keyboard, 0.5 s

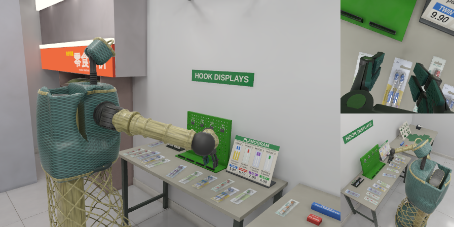R 296 700 1634, 15 98 15, 72 0 -69, 64. Base. Camera 798, 0 21 98, 100 -2 0

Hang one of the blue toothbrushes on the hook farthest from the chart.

> d1 f31 s31 k7 j7
